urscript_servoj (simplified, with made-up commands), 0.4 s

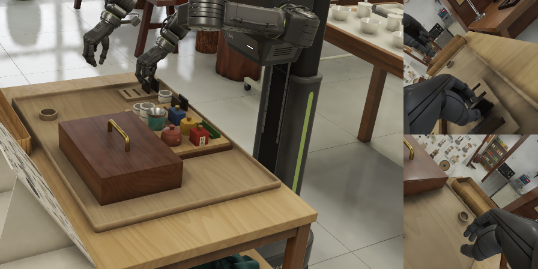R joints 117 29 -121 100 75 -51 70, 582 -79 950, 0 1 -100, 98 18 0, 13, tips 12 26 105, 20 52 106, 5 52 105, -8 33 55, -17 33 50. L joints 103 -3 -112 111 59 -81 121, 406 -103 858, 0 0 -100, -100 1 0, 9, tips 12 -28 105, 20 -50 105, 6 -50 105, -8 -34 55, -18 -33 50. Torso joints 642. Base. Camera 1219 1521 1614, -48 -75 -46, -86 50 9
right: servoj([2.0449, 0.5077, -2.1178, 1.7469, 1.3031, -0.8837, 1.2150])
right: rq_move(215)
right: set_thumb([0.012, 0.026, 0.105])
right: set_index([0.020, 0.052, 0.106])
right: set_middle([0.005, 0.052, 0.105])
right: set_ring([-0.008, 0.033, 0.055])
right: set_little([-0.017, 0.033, 0.050])
left: servoj([1.7926, -0.0461, -1.9555, 1.9409, 1.0295, -1.4148, 2.1040])
left: rq_move(225)
left: set_thumb([0.012, -0.028, 0.105])
left: set_index([0.020, -0.050, 0.105])
left: set_middle([0.006, -0.050, 0.105])
left: set_ring([-0.008, -0.034, 0.055])
left: set_little([-0.018, -0.033, 0.050])
set_torso([0.642])
set_base([0.000, 0.000, 0.0000])

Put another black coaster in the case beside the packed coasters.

right: rq_move(216)
right: set_thumb([0.012, 0.027, 0.105])
left: servoj([1.7889, -0.0473, -1.9587, 1.9391, 1.0249, -1.4132, 2.1060])
left: rq_move(255)
left: set_thumb([0.012, -0.033, 0.105])
left: set_index([0.020, -0.043, 0.105])
left: set_middle([0.006, -0.045, 0.105])
